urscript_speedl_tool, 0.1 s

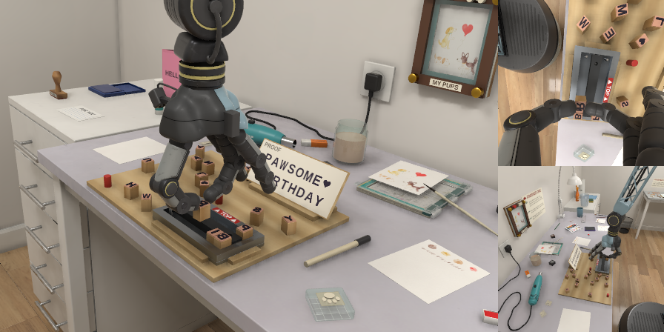R -50 327 649, 1 100 3, 69 -3 72, 12, tips 0 -19 158, 30 111 168, 0 16 160, -30 111 167. Base. Camera 399, 2 38 92, 100 -5 0

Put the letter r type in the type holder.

speedl(in_tool([-0.015, -0.004, 0.012, 0.04, 0.06, 0.07]), a=5)
rq_move(255)
set_thumb([0.000, 0.000, 0.000])
set_index([0.000, 0.000, 0.000])
set_middle([0.000, 0.000, 0.000])
set_ring([0.000, 0.000, 0.000])
set_base([0.000, 0.000, 0.00])
